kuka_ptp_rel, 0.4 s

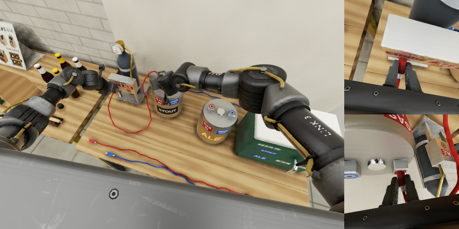R joints 72 -10 -106 60 -25 -35 112, 649 176 1010, 64 40 -66, -52 85 1, 16. L joints 33 41 -32 68 -48 -32 -117, 633 436 902, 50 -7 -86, -13 -99 0, 15. Torso joints 917. Base. Camera 118 13 1599, 50 9 -86, 18 -98 0

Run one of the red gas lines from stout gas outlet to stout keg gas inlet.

R: PTP_REL {A1 -0.05, A2 -0.24, A3 0.12, A4 -0.63, A5 -0.22, A6 0.56, A7 -0.14}
R: GRIP(36.5)
L: PTP_REL {A1 0.05, A2 0.01, A3 0.01, A4 -0.27, A5 -0.02, A6 0.19, A7 -0.12}
L: GRIP(36.5)
